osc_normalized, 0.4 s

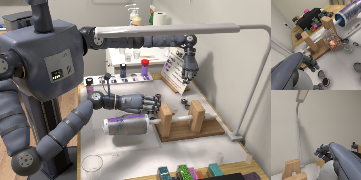R 478 158 243, 31 79 -53, 86 1 51, 72, tips 15 3 124, 22 90 125, 4 90 125, -13 90 122, -27 90 109. L 437 567 155, -7 -8 -99, -69 72 -1, 37, tips 15 -21 124, 24 -73 125, 6 -73 125, -10 -40 66, -22 -39 60. Base. Camera 875 -482 811, -49 67 -56, 79 61 3

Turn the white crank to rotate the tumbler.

[0.003, -0.002, 0.000, 0.000, 0.007, 0.001, -0.50, 0.000, 0.000, 0.000, 0.000, 0.000, 0.000, 0.000, 0.000, 0.000, 0.000, 0.000, 0.000, 0.000, 0.000, 0.000, 0.000, 0.000, 0.000, 0.000, 0.000, 0.000, 0.21, 0.000, 0.000, 0.000, 0.000, 0.000, 0.000, 0.000, 0.000, 0.000, 0.000, 0.000, 0.000, 0.000, 0.000, 0.000, 0.402, -0.019, -0.153]
